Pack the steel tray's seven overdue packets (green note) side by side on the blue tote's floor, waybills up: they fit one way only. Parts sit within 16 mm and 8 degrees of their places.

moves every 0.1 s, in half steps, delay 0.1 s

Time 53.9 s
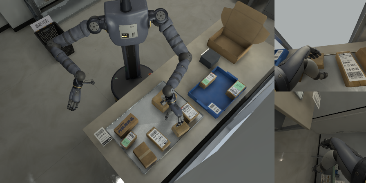C561 R372823408442581489518500402083t515497624i521595626m504596625r488596622l472597606e341770496 L540823367474587458416501554066t515494624i521413625m504413625r488412622l473412609e569789472

L409500453494494503500
L411498455493494505500
L417498458495496505500
L432498466496496503500e433482468
L451500476496496502500
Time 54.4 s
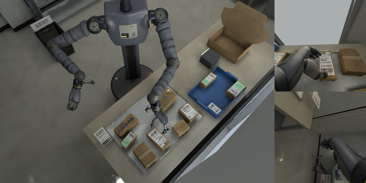C561 R372823408442581489518500402083t515497624i521595626m504596625r488596622l472597606e341770496 L517823355473584453413500550066t515494624i521413625m504413625r488412622l473412609e547787461

L473498487
hold
hold
hold
B500500499
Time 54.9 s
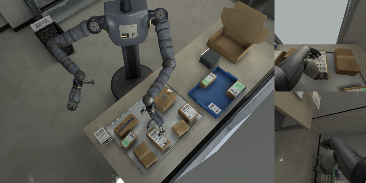C561 R372823408442581489518500402083t515497624i521595626m504596625r488596622l472597606e341770496 L514823353473583451413500549066t515494624i521413625m504413625r488412622l473412609e543786460

B500500489
B500500472
R498500502 L496500500 B500500454
R494500503 L492498501 B500500444
L494498502500500500500 B500500445
